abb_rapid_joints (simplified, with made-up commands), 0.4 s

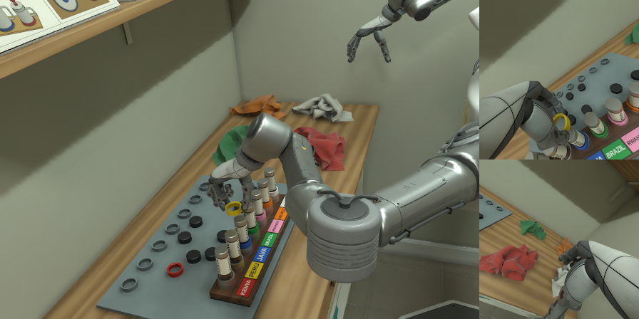R joints 22 138 -15 137 103 -37 48, 471 -399 1102, 0 0 -100, 100 0 0, 104, tips 9 -10 133, 25 112 135, 7 113 135, -11 113 131. L joints 62 88 -58 133 59 -72 75, 585 347 976, 0 0 -100, -99 -14 0, 32, tips 14 -25 134, 25 -72 135, 7 -75 136, -11 -47 60. Torso joints 621. Base. Camera 64 1085 1602, 48 -73 -49, -86 -49 -12
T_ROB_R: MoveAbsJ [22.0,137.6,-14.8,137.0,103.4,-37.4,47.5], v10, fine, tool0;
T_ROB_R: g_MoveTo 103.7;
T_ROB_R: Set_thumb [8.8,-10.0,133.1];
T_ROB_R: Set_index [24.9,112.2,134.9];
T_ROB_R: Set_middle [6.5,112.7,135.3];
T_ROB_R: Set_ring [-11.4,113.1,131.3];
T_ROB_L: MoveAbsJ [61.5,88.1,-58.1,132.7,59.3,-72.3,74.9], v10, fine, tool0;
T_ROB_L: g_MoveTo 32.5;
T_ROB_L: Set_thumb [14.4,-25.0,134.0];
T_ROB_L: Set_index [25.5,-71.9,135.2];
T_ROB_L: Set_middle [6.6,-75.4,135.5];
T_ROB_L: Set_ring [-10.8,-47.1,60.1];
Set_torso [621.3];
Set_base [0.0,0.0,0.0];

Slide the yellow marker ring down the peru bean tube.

T_ROB_R: MoveAbsJ [21.6,137.5,-14.5,136.9,103.2,-37.4,47.6], v10, fine, tool0;
T_ROB_L: MoveAbsJ [54.9,97.3,-57.6,132.3,59.9,-62.0,70.1], v200, fine, tool0;
T_ROB_L: g_MoveTo 17.5;
T_ROB_L: Set_thumb [14.4,-36.6,130.9];
T_ROB_L: Set_index [24.7,-69.0,134.2];
T_ROB_L: Set_middle [6.1,-66.9,132.5];
T_ROB_L: Set_ring [-10.7,-46.5,60.3];
Set_base [-0.1,0.1,0.0];
